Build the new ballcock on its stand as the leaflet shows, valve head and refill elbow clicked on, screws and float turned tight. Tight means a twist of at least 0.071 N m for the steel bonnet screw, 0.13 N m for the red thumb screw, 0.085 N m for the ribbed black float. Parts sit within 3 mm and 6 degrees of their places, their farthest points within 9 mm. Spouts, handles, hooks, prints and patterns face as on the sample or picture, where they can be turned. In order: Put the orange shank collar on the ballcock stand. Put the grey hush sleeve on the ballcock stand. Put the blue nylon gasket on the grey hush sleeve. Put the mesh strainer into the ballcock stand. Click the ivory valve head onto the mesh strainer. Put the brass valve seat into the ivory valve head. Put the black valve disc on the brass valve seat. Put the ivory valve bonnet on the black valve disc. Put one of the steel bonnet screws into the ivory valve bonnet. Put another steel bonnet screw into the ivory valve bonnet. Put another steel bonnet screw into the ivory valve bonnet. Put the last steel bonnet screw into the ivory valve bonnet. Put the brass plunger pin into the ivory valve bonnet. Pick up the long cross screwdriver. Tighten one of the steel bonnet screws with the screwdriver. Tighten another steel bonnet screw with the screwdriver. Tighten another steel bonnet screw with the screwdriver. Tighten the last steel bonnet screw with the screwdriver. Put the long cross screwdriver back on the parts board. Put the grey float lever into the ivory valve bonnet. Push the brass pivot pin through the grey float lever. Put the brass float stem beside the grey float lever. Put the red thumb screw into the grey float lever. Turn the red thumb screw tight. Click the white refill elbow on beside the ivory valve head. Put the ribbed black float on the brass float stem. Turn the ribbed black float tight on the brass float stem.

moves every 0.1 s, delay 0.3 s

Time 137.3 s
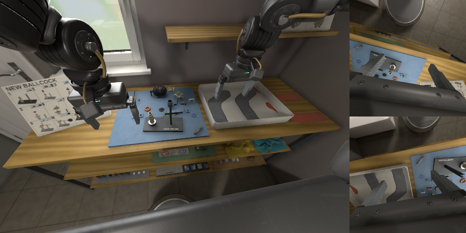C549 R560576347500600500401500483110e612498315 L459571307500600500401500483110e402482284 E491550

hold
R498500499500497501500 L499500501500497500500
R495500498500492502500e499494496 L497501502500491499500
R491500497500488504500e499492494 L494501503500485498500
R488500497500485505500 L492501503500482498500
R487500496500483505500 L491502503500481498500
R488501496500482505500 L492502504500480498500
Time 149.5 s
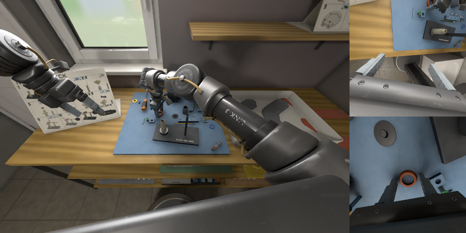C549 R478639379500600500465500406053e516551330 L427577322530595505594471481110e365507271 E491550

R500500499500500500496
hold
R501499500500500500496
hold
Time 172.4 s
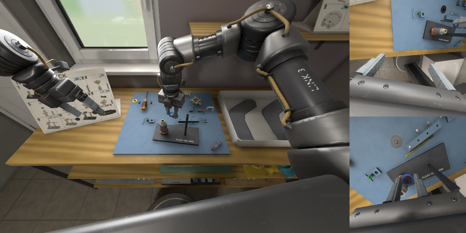C549 R497609350501600500593499463031e553519338 L427577322530595505594471481110e365507271 E491550

hold
R500501499
hold
hold
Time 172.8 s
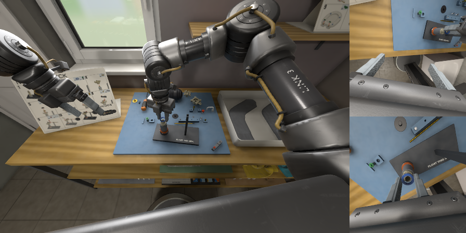C549 R488610343500600500593500462031e546519337 L427577322530595505594471481110e365507271 E491550

hold
R500500501
hold
hold
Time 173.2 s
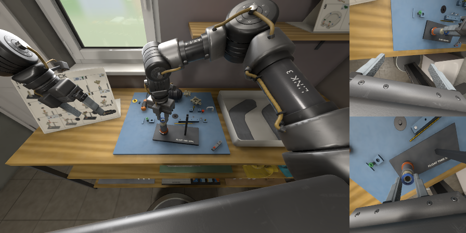C549 R488610343500600500593500462031e546519337 L427577322530595505594471481110e365507271 E491550

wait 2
R500502499
R500504499
R500505500
R500505500
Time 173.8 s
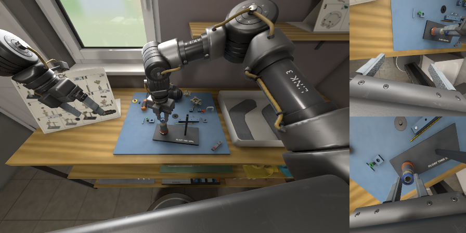C549 R488610343500600500593500462031e545520337 L427577322530595505594471481110e365507271 E491550

R500500500
hold
hold
hold
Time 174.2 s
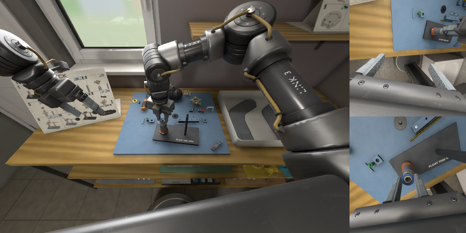C549 R488612343500600500593500462031e545521338 L427576322530595505594471481110e365507271 E491550

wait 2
R501499500
R501496500
R500492500
R500490500504500498500
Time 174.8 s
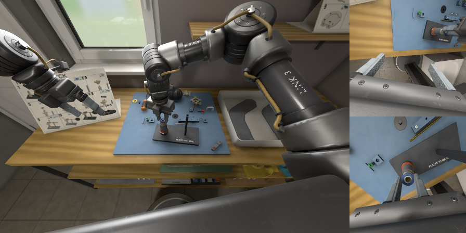C549 R488611343500600500593500462031e545520337 L427577322530595505594471481110e365507271 E491550

R500491500508499496500
R500494499512499495500e482482488
R500497499514499495500e478480485
R500503499512499496500
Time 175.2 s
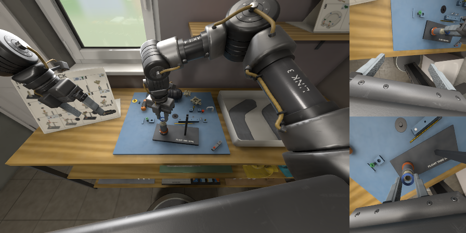C549 R488608343501600503593500462031e545518337 L427577322530595505594471481110e365507270 E491550

R500507500507499497500
R501507500503500498500
R501504501
hold
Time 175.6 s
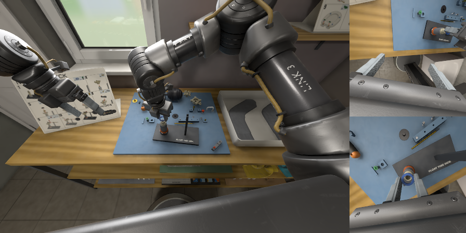C549 R488608343508598521593500464031e536512332 L427576322530595505594471481110e365507271 E491550

hold
hold
hold
hold
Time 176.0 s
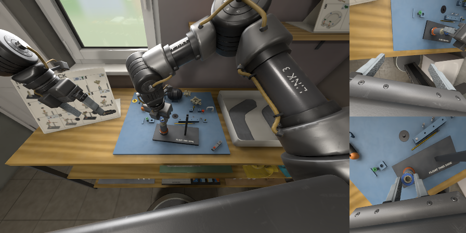C549 R488610343509597522593500464031e535513331 L427577322530595505594471481110e365507270 E491550

R500501500
R500503499500500501500
R500505499
R500506500
R500506500
R500506500
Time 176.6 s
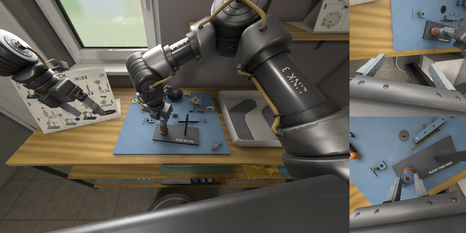C549 R488610343508597522593500464031e535513332 L427576322530595505594471481110e365507271 E491550

R500506500
R500506500
R501506500
R501504500
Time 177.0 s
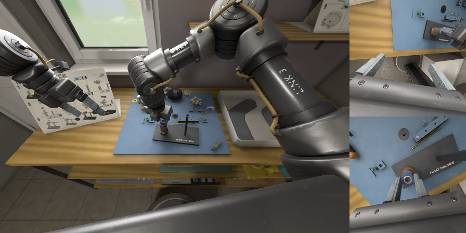C549 R488613343508597522593501464031e535516333 L427577322530595505594471481110e365507270 E491550

hold
hold
R500500500500500500510
R500500500499500500507
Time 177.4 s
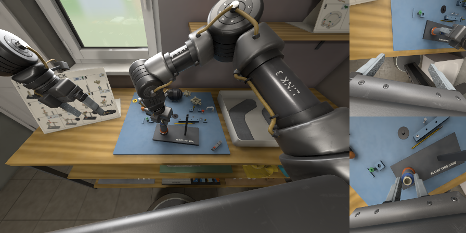C549 R488615343508597522593500464031e535517333 L427576322530595505594471481110e365507270 E491550

hold
R500500500500500500500
hold
hold
R500489500 L511509504500499502460
